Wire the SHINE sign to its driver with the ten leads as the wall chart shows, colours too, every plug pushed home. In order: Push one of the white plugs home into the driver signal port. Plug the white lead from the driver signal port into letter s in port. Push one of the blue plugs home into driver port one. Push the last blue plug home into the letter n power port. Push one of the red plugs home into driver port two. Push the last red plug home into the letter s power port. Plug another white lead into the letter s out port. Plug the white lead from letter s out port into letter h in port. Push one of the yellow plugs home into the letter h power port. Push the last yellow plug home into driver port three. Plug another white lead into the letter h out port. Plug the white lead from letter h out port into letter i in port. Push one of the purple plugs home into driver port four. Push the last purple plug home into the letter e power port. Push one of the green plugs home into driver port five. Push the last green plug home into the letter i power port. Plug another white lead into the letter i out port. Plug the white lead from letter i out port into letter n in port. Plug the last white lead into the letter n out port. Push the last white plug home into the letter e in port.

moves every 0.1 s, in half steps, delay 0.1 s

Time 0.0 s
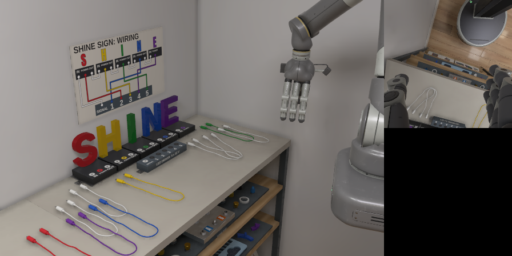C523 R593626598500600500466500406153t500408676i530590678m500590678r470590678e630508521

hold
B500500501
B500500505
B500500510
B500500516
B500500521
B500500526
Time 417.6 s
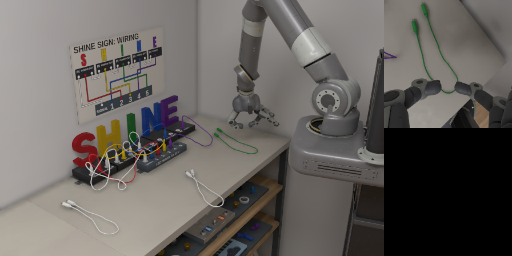C523 R554669663503591541597487522023t500476658i530625657m500522660r470624657e557523581

R446502565546460512500
R452514563543462515500e489544556
R455530560539462516500e483564573
R455542557537464517500e485582587
R462548548530472516500e489586583
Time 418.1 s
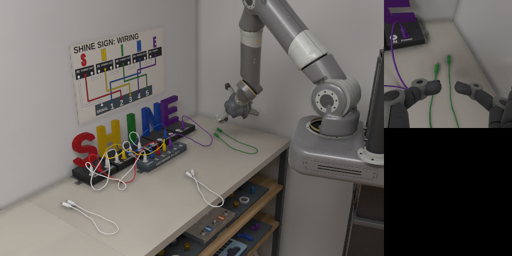C523 R539671681473567569585483550023t500476658i530625657m500522660r470624657e554537597

R476548533518482511500e490574563
R486536518510492508500
R494520505504496504500
hold
hold
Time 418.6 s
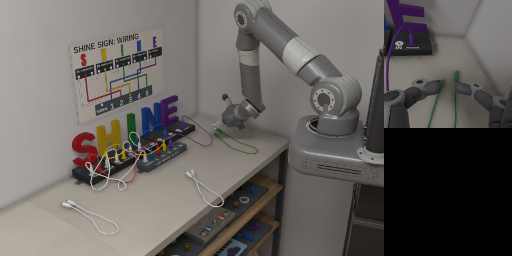C523 R533680688460556572579482558023t500476658i530625657m500522660r470624657e552548606

hold
R488522508500514500500
R477544513500526500500
R476554509499526499500
R483550505499520499500
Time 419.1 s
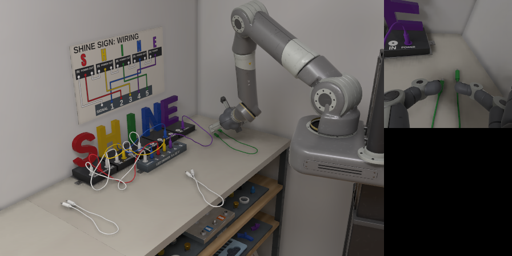C523 R530686690468556576585482549023t500476658i530625657m500522660r470624657e544555604

R493540504500512500500
R496530501501506499500
R497520500
R499512501500502500500
hold
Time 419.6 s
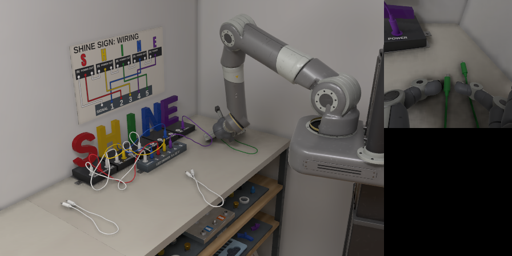C523 R529694691475556579589482541023t500476658i530625657m500522660r470624657e540562604

hold
R500506500t500503501m500496500
Rt500504501m500495500
Rt500504500m500495500
Rt500504500m500495500
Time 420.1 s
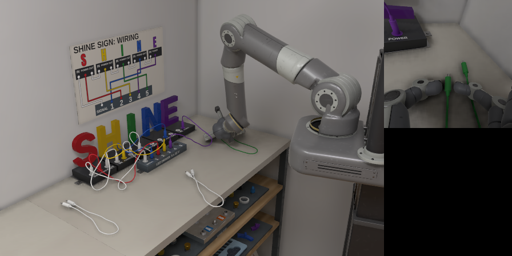C523 R528694690475557578589483541017t500478658i530625657m500519660r470624657e540562604

Rt500504500m500495500
Rt500504500m500495500
Rt500504500m500495500
Rt500504500m500495500
Rt500505500m500495500
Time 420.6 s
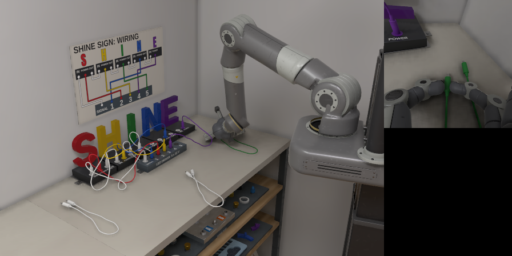C523 R528695691475557579590483541006t500483658i530625657m500512660r470624657e540562604

Rt500504497i500499500m500493496r500499501
Rt500514491i500497503m500478485r500494505
Rt500522484i500493506m500466472r500493506
Rt500525482i500492506m500462468r500492506
Ri500491508r500492506
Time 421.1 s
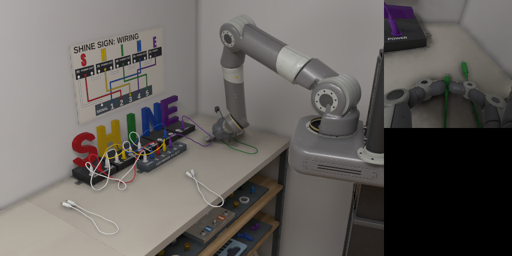C523 R529695691475557579589482541005t500484659i530620661m500511661r470619662e540562604

R503504500t500526481i500492506r500492506
Rm500462467r500492505
Ri500496503r500492505
Ri500509493r500507495
Ri500512490r500517486
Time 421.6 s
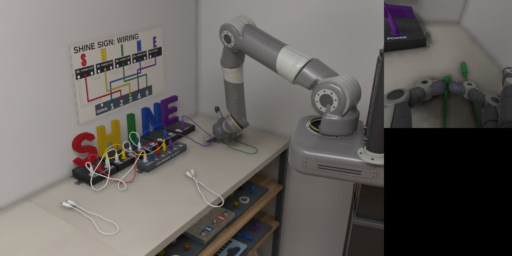C523 R529694691476556579589481541005t500484659i530610669m500511662r470611667e540562604

Ri500510492m500461466r500519483
Ri500508493r500514487
Ri500508493r500503498
Ri500508493r500498503
Ri500507493r500495505
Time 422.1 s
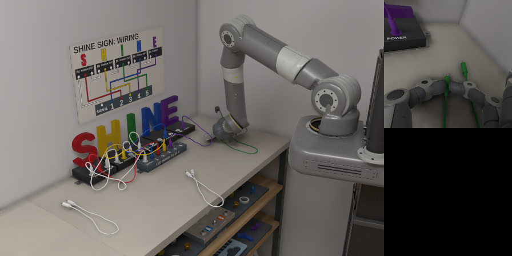C523 R529694691476556579589482541005t500484659i530620661m500511662r470630652e540562604

hold
hold
hold
R499478499e499482487
R497446497e507450475
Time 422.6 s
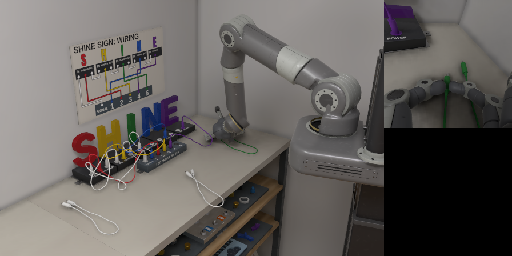C523 R529694691476557579589482541004t500484659i530621660m500511662r470623658e540561603

R489410494490504501500e522408459
R483396491479512500500e535388446
R475406488473516500500e541396447
R472426485467516500500e532422449
R471434486463516501500
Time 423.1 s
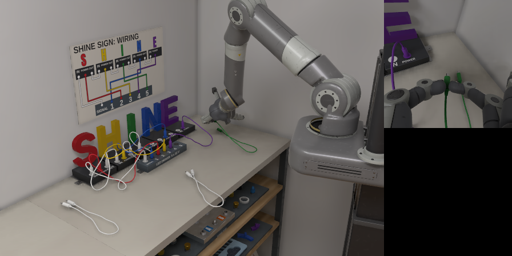C523 R525673688481566573592487536004t500484659i530621660m500511662r470623658e546540593

R471442486463518501500
R470452484462518500500
R464458484462516500500e488494475
R464458484462516500500e501496499
R467460484459516500500e511502517
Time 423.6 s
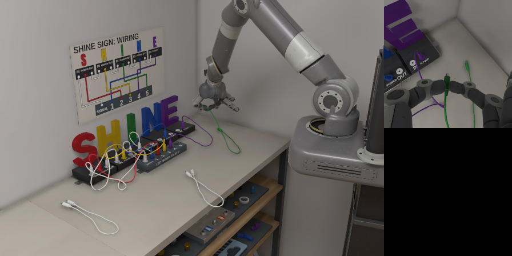C523 R516658683490588546598499522004t500484659i530621660m500511662r470623658e548531582

R464466481455518501500e517510539
R460470480452520501500e520520558
R457474480450520502500e521532568
R452480477449522503500e519550580
R447488472446522503500e518570591
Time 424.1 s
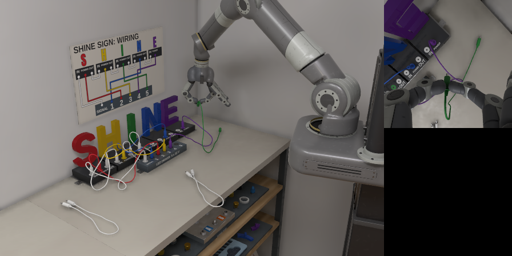C523 R505649676494600506600506502004t500484659i530621660m500511662r470623658e552538597

R443496470443524503500e514590593
R441512468443528506500e502608585
R434528463443530509500
R435554462449528509500
R439580463459524508500
